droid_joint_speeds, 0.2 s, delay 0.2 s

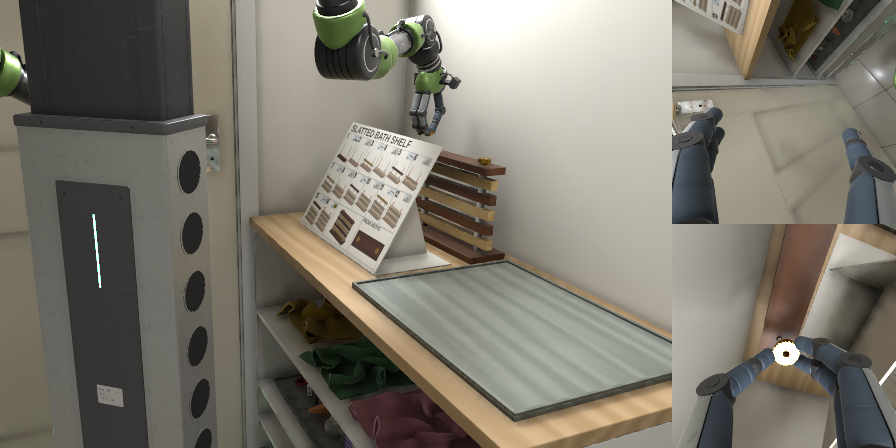R joints 11 22 81 -11 -65 -164, 650 -354 267, -1 0 -100, -89 45 0, 19, tips 0 -18 145, 12 20 147, -12 17 146. L joints -9 -48 111 0 -53 -1, 238 193 118, 75 -13 -64, -63 11 -77, 126, tips 0 75 145, 12 -74 147, -12 -74 147. Torso joints 843. Base. Camera -929 -583 475, 92 27 -28, 29 -96 2

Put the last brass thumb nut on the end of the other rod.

[-0.01, 0.02, -0.03, 0.01, 0.02, 0.00, 0.96, 0.000, 0.000, 0.000, 0.000, 0.000, 0.000, 0.000, 0.000, 0.000, 0.00, 0.00, 0.00, 0.00, 0.00, 0.00, 0.00, 0.000, 0.000, 0.000, 0.000, 0.000, 0.000, 0.000, 0.000, 0.000, 0.000, 0.000, 0.000, 0.00]
